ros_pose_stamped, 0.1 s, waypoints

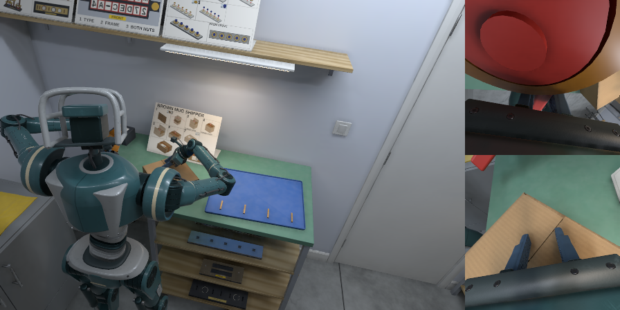R 511 -33 119, -5 73 -68, 100 6 0, 42. L 439 229 131, -4 -38 -92, 13 -92 37, 22. Base. Camera -639 -510 1104, 80 9 -59, 18 -98 10
right_pose: {position: {x: 0.5114, y: -0.0327, z: 0.1193}, orientation: {x: -0.627, y: -0.669, z: -0.273, w: 0.290}}
right_gripper: {position: 0.0420}
left_pose: {position: {x: 0.4390, y: 0.2294, z: 0.1315}, orientation: {x: 0.979, y: 0.059, z: -0.033, w: 0.192}}
left_gripper: {position: 0.0218}
base: {forward: 0.0000, left: 0.0000, turn_left: 0.000}

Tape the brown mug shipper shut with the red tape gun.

right_pose: {position: {x: 0.5101, y: -0.0359, z: 0.0997}, orientation: {x: -0.634, y: -0.673, z: -0.257, w: 0.283}}
left_pose: {position: {x: 0.4293, y: 0.2039, z: 0.1470}, orientation: {x: 0.962, y: 0.089, z: -0.008, w: 0.260}}
left_gripper: {position: 0.0000}
base: {forward: 0.0001, left: 0.0002, turn_left: 0.000}
